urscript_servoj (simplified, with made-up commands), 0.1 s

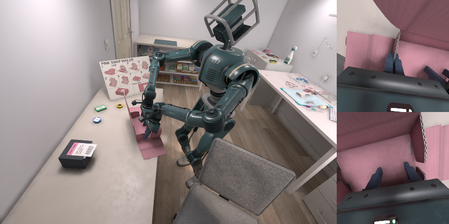R joints 82 8 -113 75 76 -61 72, 515 -7 837, 20 1 -98, 4 -100 0, 60. L joints 73 35 -97 93 55 -66 69, 532 149 856, 35 1 -94, 2 -100 0, 3. Torso joints 441. Base. Camera 682 791 1551, -31 -73 -61, -94 32 10
right: servoj([1.4336, 0.1401, -1.9651, 1.3005, 1.3318, -1.0638, 1.2488])
right: rq_move(116)
left: servoj([1.2746, 0.6077, -1.6930, 1.6176, 0.9587, -1.1445, 1.1994])
left: rq_move(248)
set_torso([0.441])
set_base([0.000, 0.000, 0.0000])

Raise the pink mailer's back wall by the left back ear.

right: servoj([1.5077, 0.1722, -1.9254, 1.3701, 1.3725, -1.1270, 1.2609])
left: servoj([1.2594, 0.6002, -1.6991, 1.6040, 0.9616, -1.1317, 1.1830])
left: rq_move(245)
set_torso([0.439])
